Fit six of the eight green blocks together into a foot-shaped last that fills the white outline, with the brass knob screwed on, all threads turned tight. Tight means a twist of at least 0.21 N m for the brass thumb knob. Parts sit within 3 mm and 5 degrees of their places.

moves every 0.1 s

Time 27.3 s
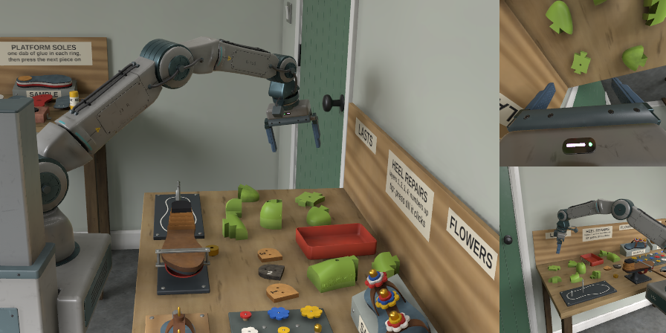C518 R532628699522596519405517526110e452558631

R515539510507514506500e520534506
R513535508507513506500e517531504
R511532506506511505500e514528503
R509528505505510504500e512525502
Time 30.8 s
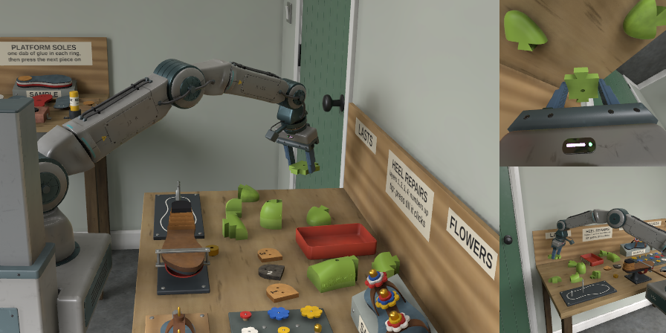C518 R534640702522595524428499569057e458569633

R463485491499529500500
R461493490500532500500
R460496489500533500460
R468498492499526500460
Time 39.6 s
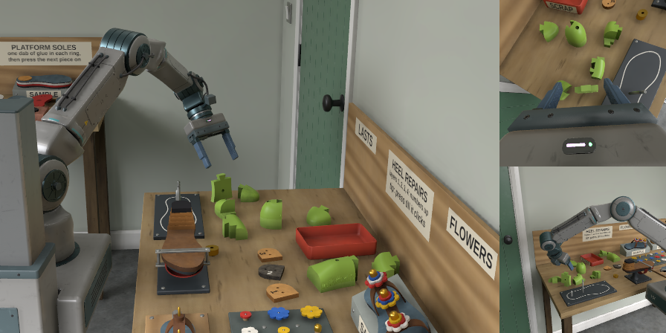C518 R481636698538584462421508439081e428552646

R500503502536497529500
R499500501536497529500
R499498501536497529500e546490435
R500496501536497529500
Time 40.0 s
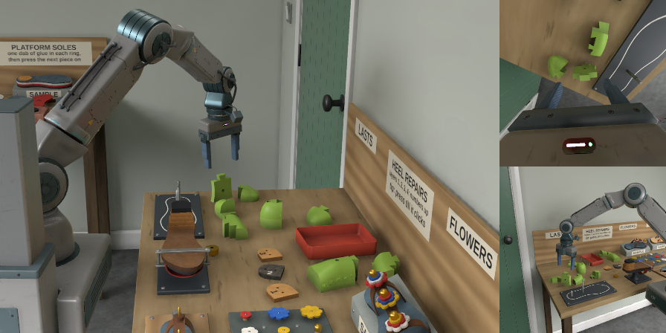C518 R481637698499599513421507439081e444542620

R501496500534497528500
R501497500531498525500
R501502500524498519500
R501508499515499513500
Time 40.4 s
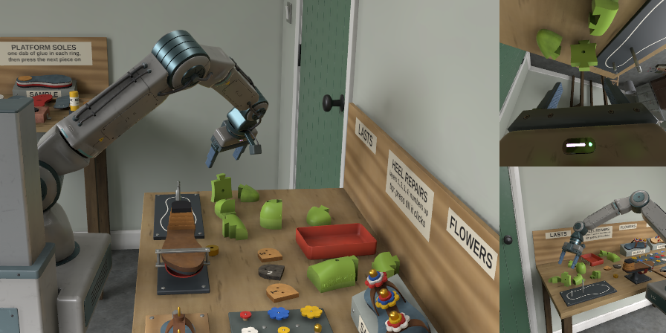C518 R481636698467579552421507439081e464552598

R500509500508499507500
R499505501
hold
hold
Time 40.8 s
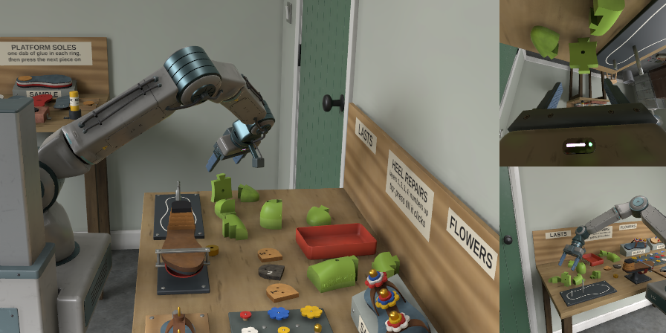C518 R481638698461573557421506439081e468557594

hold
R500512499499498500500
R500524498499497499500
R501533499
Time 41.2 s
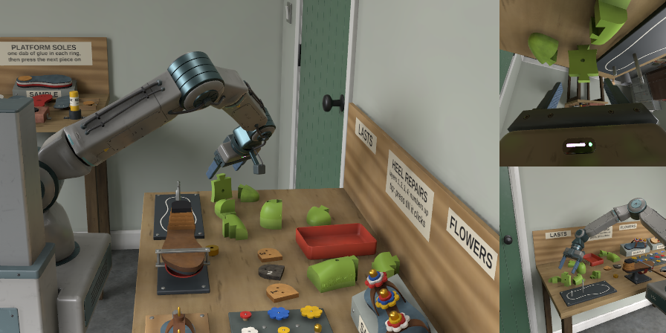C518 R481645698460574555423506436081e470560595

R500534499500499500500
R499527500
R500517500
R500508500
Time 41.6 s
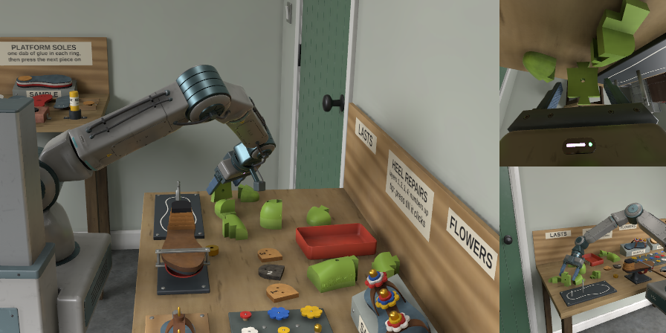C518 R481655698460573555423506436081e473567597

hold
hold
R500499500500500500464
hold
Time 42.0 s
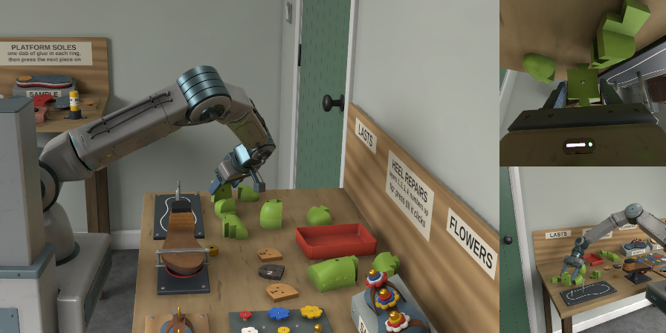C518 R481655698460573555423506436058e474568597

R500500500
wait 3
R500489500
R500477500
R499466499499501499500
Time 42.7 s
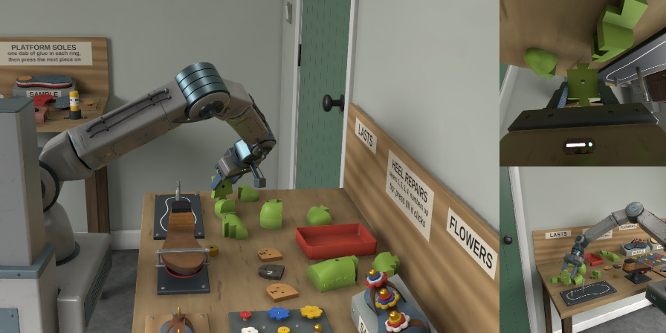C518 R481651698460573555423506436057e472565597

R497464499497502497500
R491471497489505492500
R485482494480508487500
R481492492473510483500
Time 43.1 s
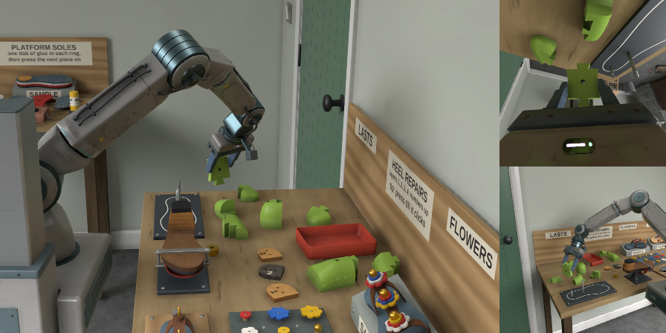C518 R478639696472585545419505441057e459547601

R480497490470512481500
R479499489469513482500
R479497488468513483500
R479496487467512485500e462502544
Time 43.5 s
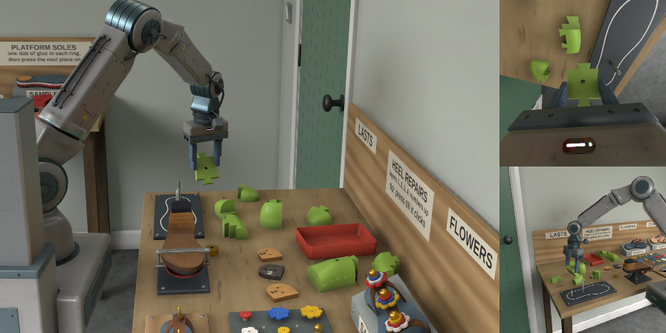C518 R469638692501600505411503455057e435535621

R478495487466512486500e472512544
R477495486465513487500e479521546
R476495487465513489500
R476496488467512492500
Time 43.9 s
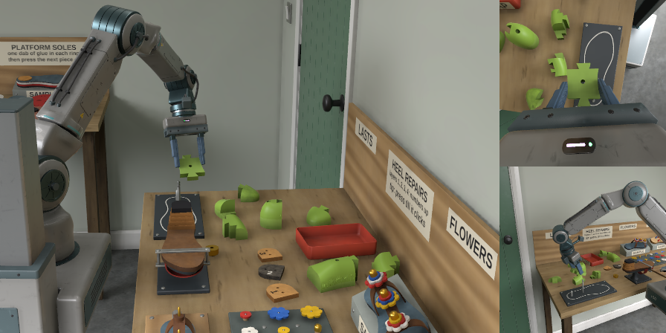C518 R459635686515588456404501471057e425543639

R478499490470511494500
R485507493479507496500
R492514496488504498500
R497511497495502499500
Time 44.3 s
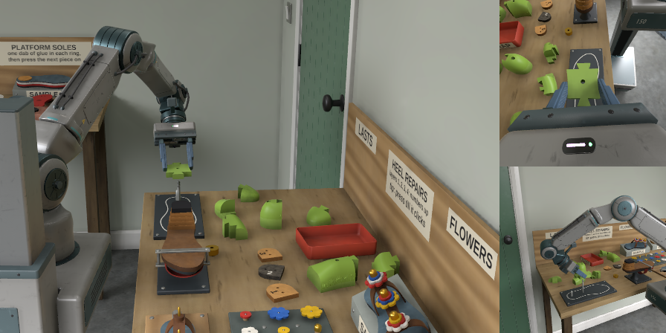C518 R452637683513569429402500482057e422555651

R499506499
hold
R500501500
hold
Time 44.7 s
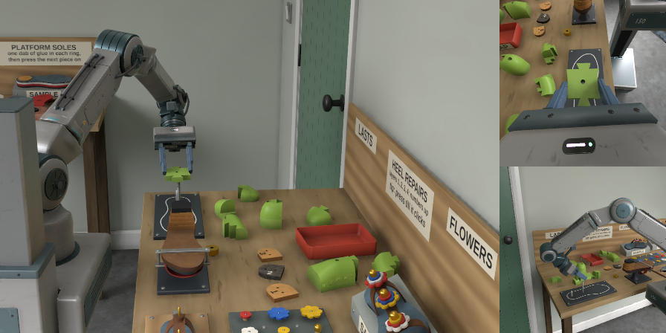C518 R452639683513568428401500483057e422556652

hold
R501505501500500501500
R503510502499501502500
R502513502
R501514501
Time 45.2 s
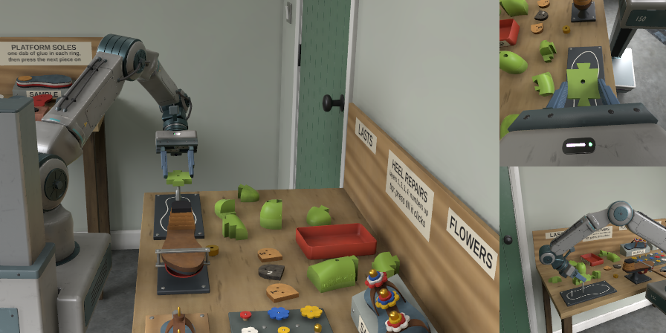C518 R453642684511568427401498484057e423559654

R499520500
R499527500
R499531500
R499530499
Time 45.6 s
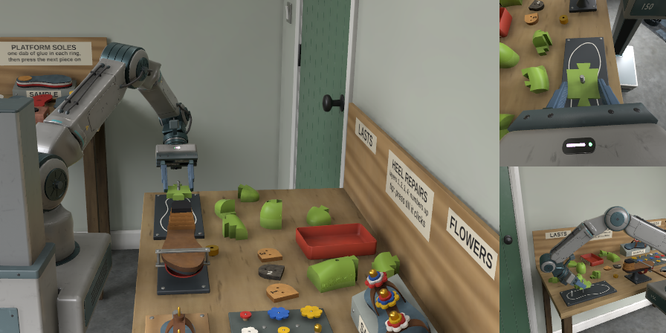C518 R453653684511568427401498484057e424565657

R499525499
R499519499
R499511500
R499504500
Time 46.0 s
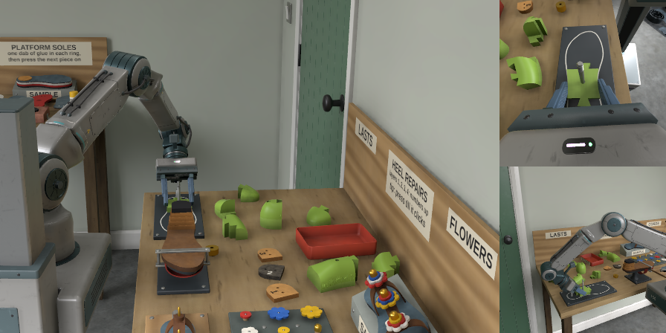C518 R453661684511568427401499483057e425570659

hold
hold
R499501499500500500510
hold
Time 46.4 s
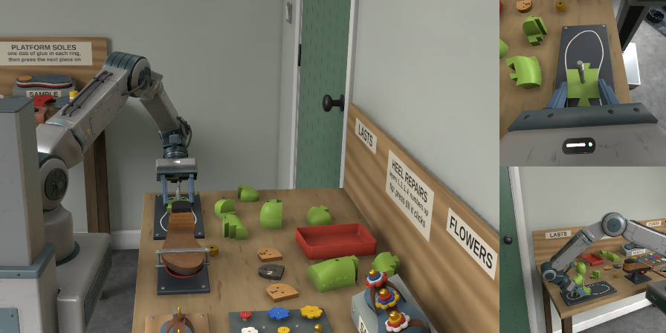C518 R452662684511568427401498483068e425570659

hold
hold
hold
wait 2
R500487500
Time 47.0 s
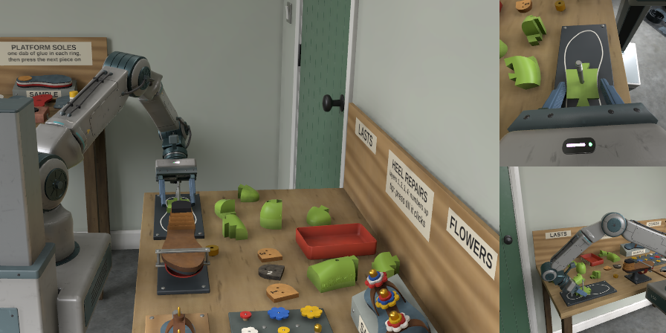C518 R452661684511568427401498483067e425570659

R500474500
R500460500
R501453500
R504454498501502500500
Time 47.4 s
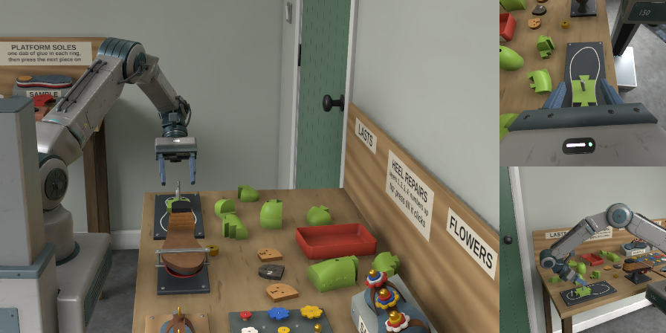C518 R453644684511568428401499484067e423561655

R508463493503504501506
R521477482506508501500e514478476
R533489472509512501500e523479470
R541497467511516500500
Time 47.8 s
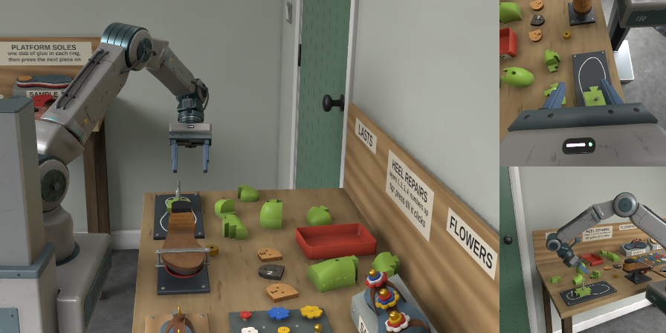C518 R463635675500576435400498497067e428551645

R543502466512517500500
R544503466513516499500
R545503465513516498500
R544503465512517497500
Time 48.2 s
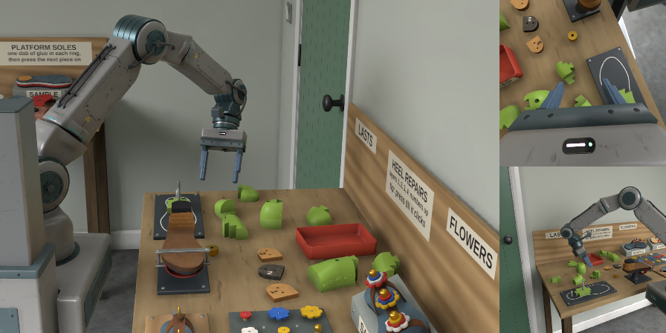C518 R482637660488587451402499522073e438545632

R544503466512517496500
R545503467512516496500
R546502466511516495500
R546503466511516494500
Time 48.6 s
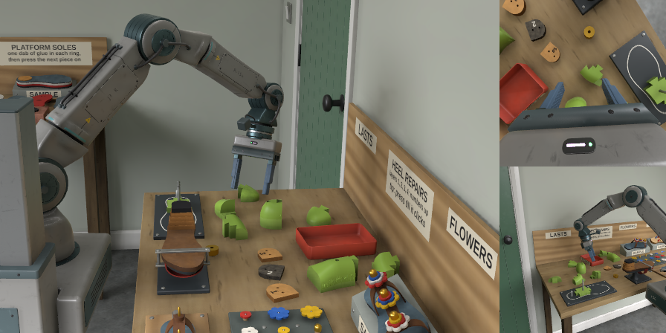C518 R501638645484594470411499545073e446543619

R546503466511516493500
R547502465510516493500
R547502466510516492500
R547503466510517492500
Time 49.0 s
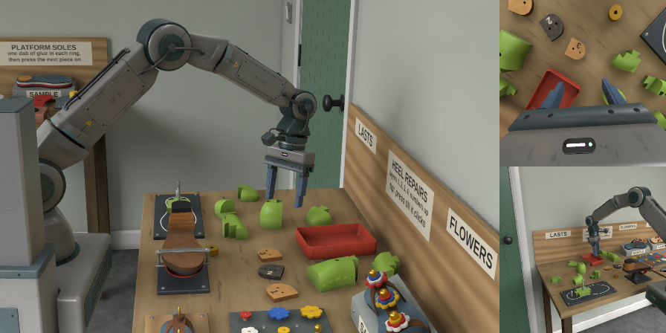C518 R522639630490599489424499565073e453544609

R547502465509517491500
R548502464508516490500
R548501465508516490500
R548501464507516489500
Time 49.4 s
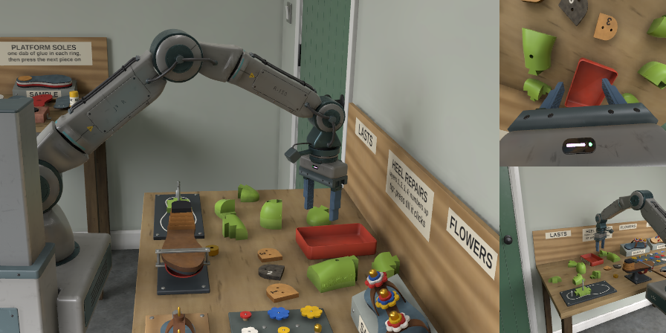C518 R542640615502600502443500582073e460548599

R549502464507516489500
R549502465506516489500
R548502464505516488500
R545506466504516488500
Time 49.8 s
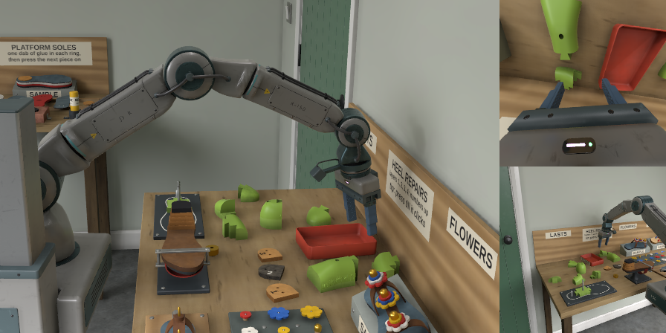C518 R563641599520598508464500593073e467555591

R539511470503514490500
R527517480502509493500
R515520489501505495500
R506513495
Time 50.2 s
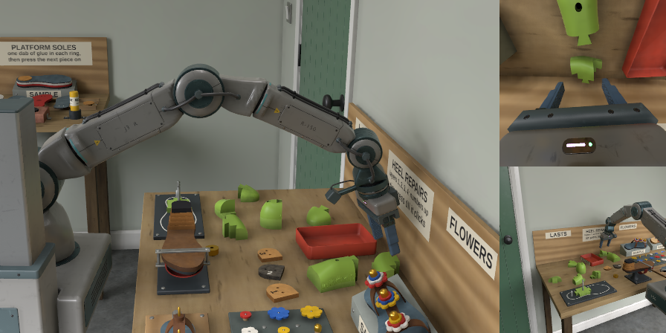C518 R573648591530595507476500597073e473563587

R501506499
hold
hold
hold
hold
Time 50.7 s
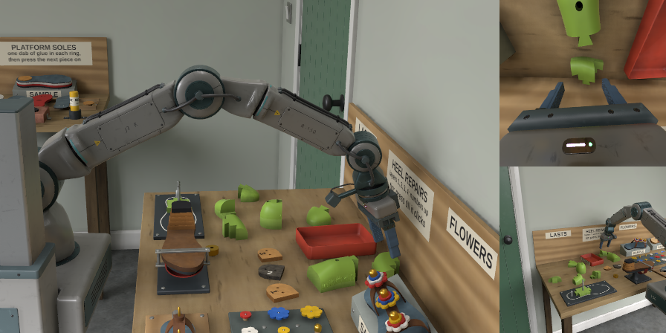C518 R573649592530595507476501597073e473564587

R500509501501500500500
R500518501502499500500
R500525501
R500525501
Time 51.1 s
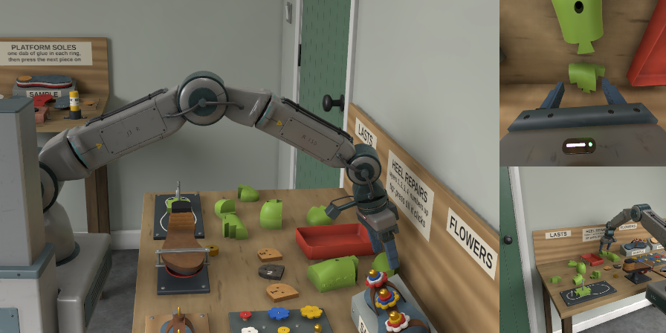C518 R574656592530595509475499597073e475567586

R500519500500500499500
R500512499
R500505499
hold
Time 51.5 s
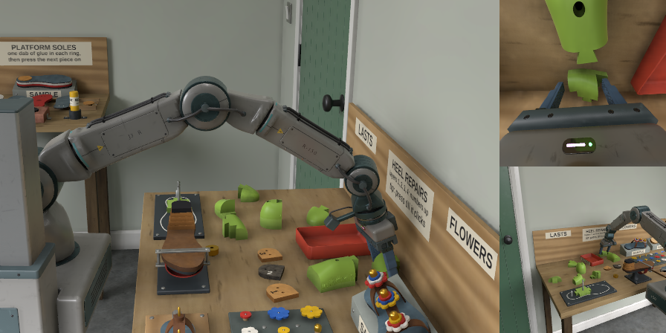C518 R574661592531595509475499597073e476569586

hold
R499500500500500500464
hold
R500500500
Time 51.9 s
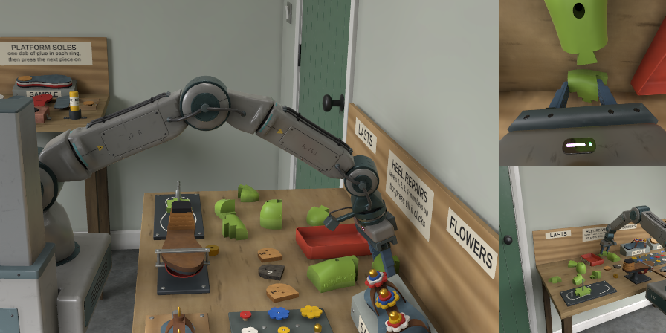C518 R573661592531595509475499597051e476569586

hold
hold
R500500500
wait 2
R500489500
R500476500
R498462501
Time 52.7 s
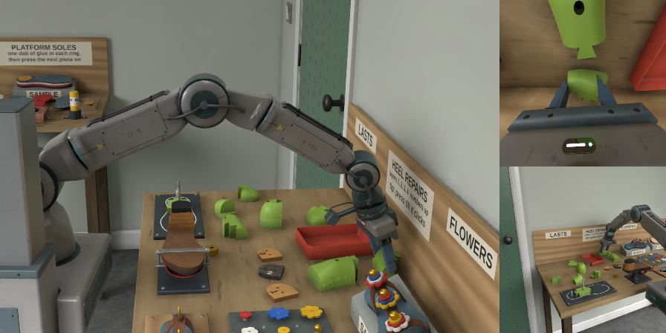C518 R574657592531595509475499597051e475567586

R495455503
R484456510
R470463517500501501500e473460507
R459475524e468458511
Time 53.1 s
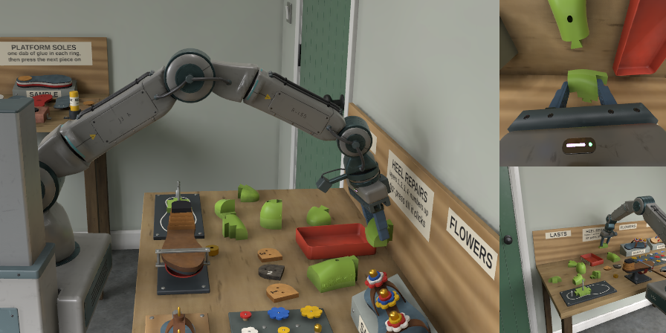C518 R567639596531595509476499597051e466553588

R452486527499502500500e465460514
R449495530499502500500e464465516
R447498531500502501500
R447499530500502501500
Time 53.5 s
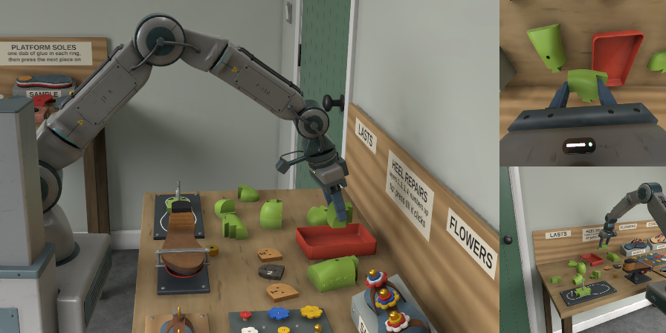C518 R545636608531595507478500598051e451538594

R447499529500502501500
R447500530
R447500530500502501500
R447500530
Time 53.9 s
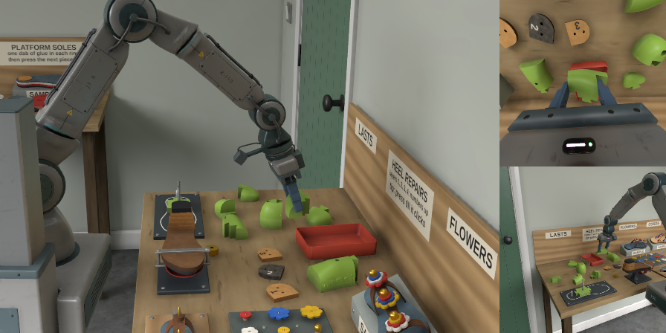C518 R522636621531595507481499598051e436528600

R447499530500502500500
R447499530
R447500530499502501500
R447500530499502501500
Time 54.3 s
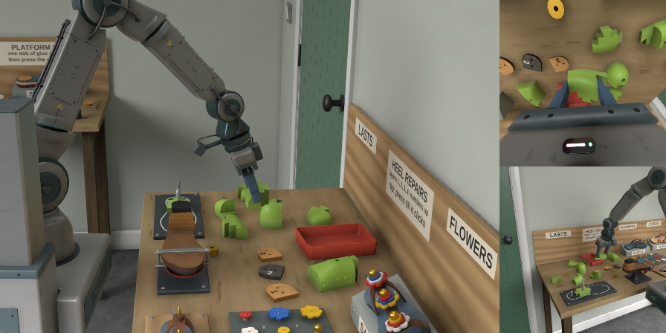C518 R500636634531595505484500599051e421522605

R447500530
R447499530500502500500
R447500530
R447501530500502501500
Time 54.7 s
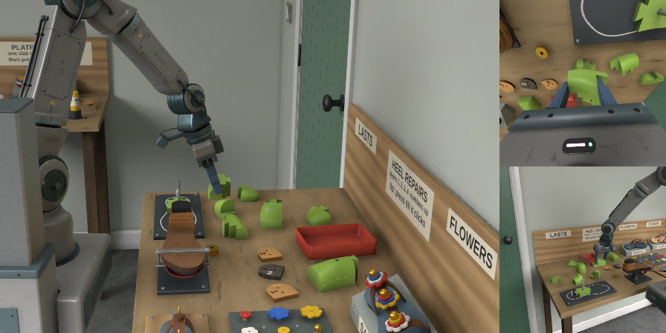C518 R477636647531595504486500599051e407519608

R448502529500502501500
R452507528
R456514525500501500500
R466523519500502501500e493506520
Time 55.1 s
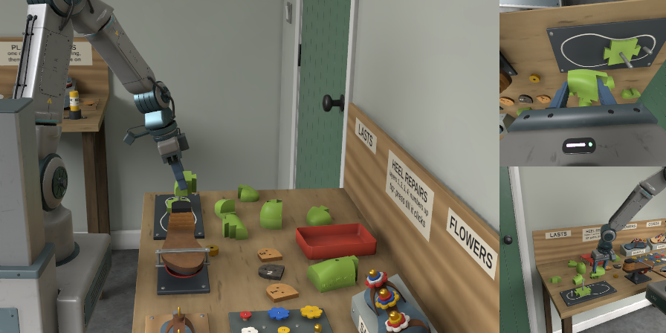C518 R456639659531595503489500599051e399519612

R476530513e498510526
R487530507e500511526
R494525504e501510522
R498515501e502506513
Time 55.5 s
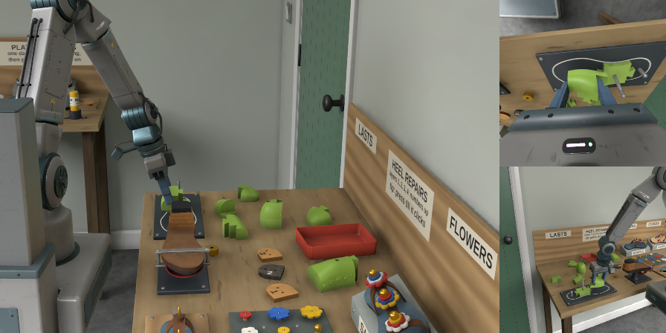C518 R449651663530595503490500599051e398524623

R500506500
hold
hold
R500504499501499498500
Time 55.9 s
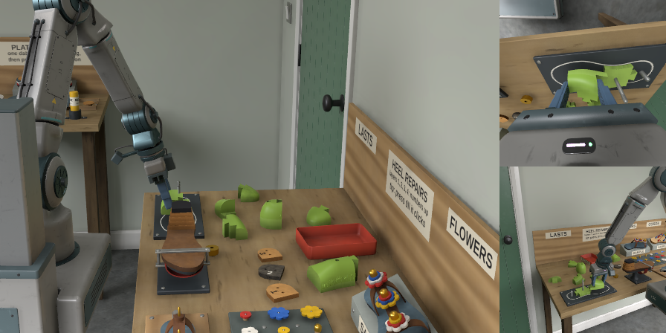C518 R449653663530595503490500599051e399525624

R499509499502498498500
R498510499
R500509500
R501509500
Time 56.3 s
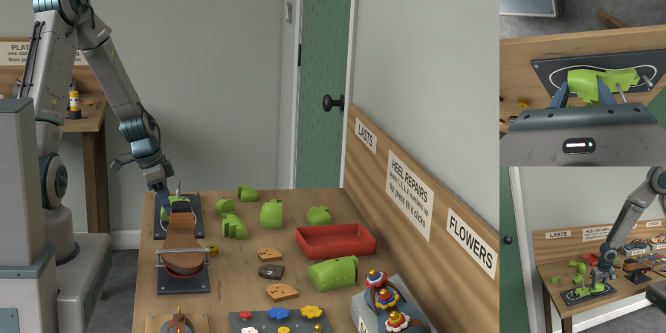C518 R449657662531595505488499599051e398526628

R501508500
R500505500
R500503500
hold
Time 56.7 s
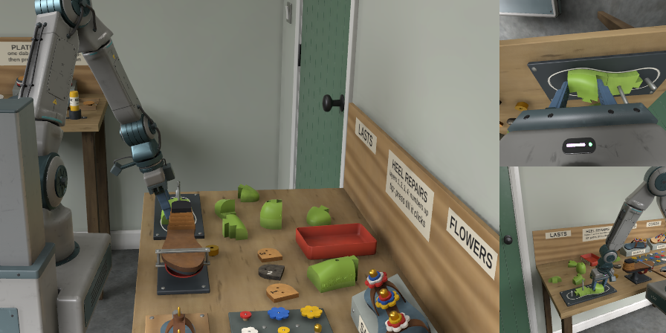C518 R449659662531595505488499599051e398528630

hold
R500501500500500500510
hold
hold
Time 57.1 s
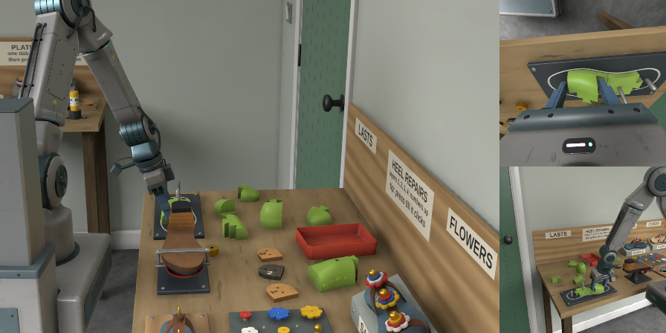C518 R449660662532595505488499599061e398528630

hold
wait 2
R500489500
R501476500500501500500
R502465500500502501500
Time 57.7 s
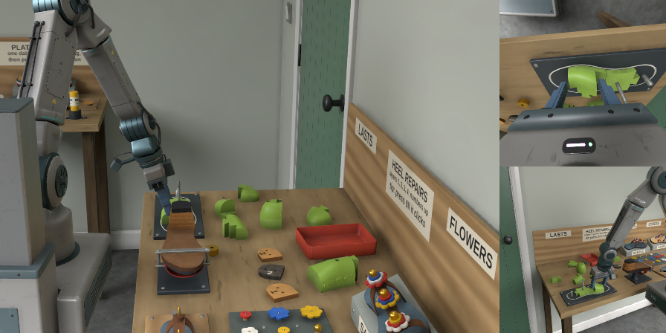C518 R449655662532595505489499599061e397525626

R506462500500505503516
R515469498500512508500
R524480497500520513500
R531491498501525517500
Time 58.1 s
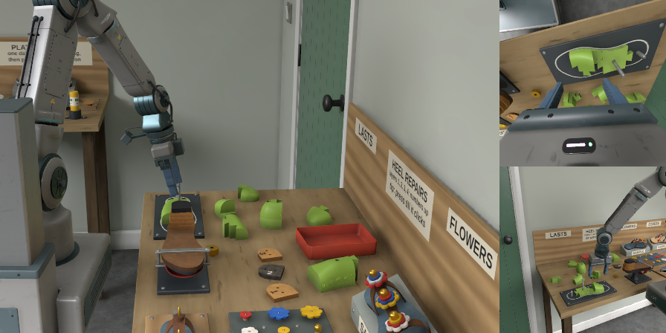C518 R455642662521598500506498600077e403521616

R533497498503527518500
R533500498505528518500
R533500500507528518500
R534500501509528517500
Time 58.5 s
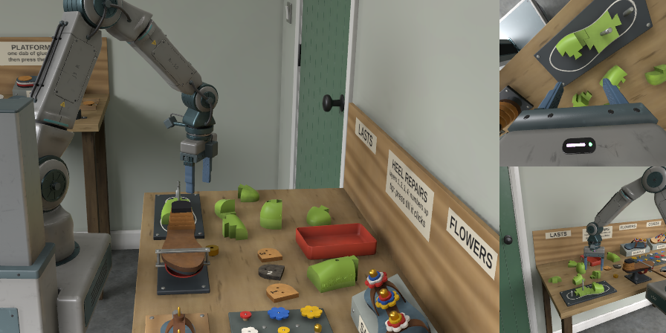C518 R469641661494600504546499589077e418526619

R535500501511528516500
R535500501512528514500
R536499502514528513500
R537499503515528511500
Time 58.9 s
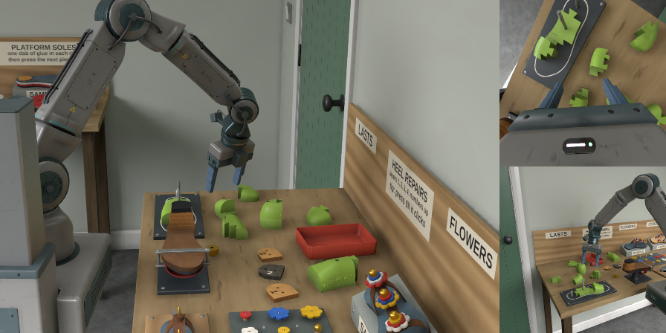C518 R484640662479594527578500562077e433532617

R539498503516529510500
R539498504517529508500
R539498503518528506500
R538498502518526503500
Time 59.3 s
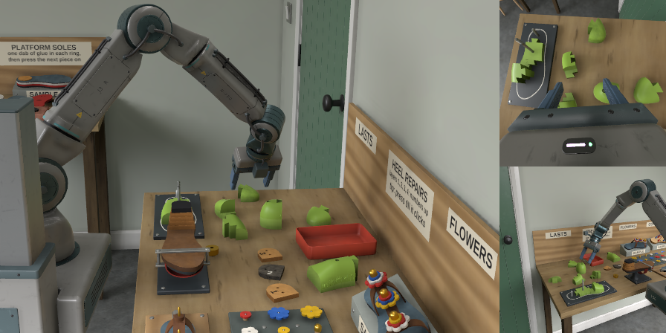C518 R501639664486581557597500524077e444537611

R535501502516523502500
R525507501511517501500
R515512501507511500500
R506509501
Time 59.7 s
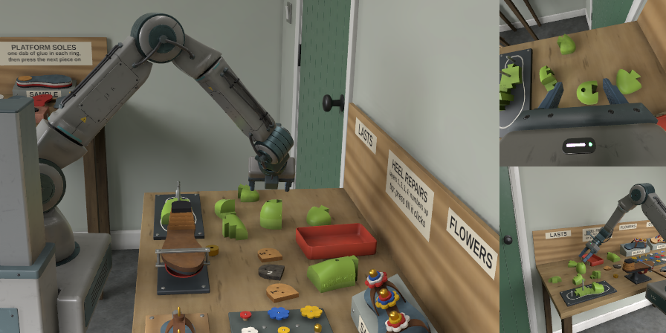C518 R513642664501569572600500498077e451541606

R501504500501502500500
hold
hold
R500500500
hold
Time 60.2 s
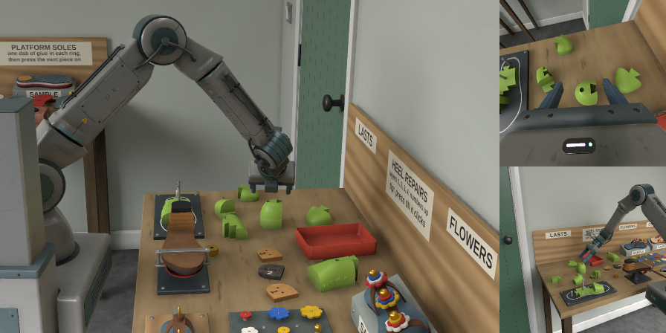C518 R513643664503568573600500496077e451541606

R500502500
R501512501500500499500
R503523502500500498500
R502532502
